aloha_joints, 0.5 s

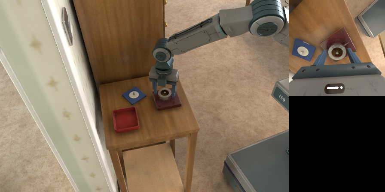R joints 14 50 -20 76 18 57 91, 619 -271 52, 0 0 -100, -79 61 0, 68. Torso joints 510. Camera 938 482 889, -20 -66 -72, -93 36 -7
[0.246, 0.879, -0.350, 1.318, 0.316, 1.001, 1.581, 0.62, 0.510]

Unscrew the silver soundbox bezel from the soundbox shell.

[0.110, 0.929, -0.596, 1.326, 0.545, 1.045, 2.544, 0.62, 0.510]
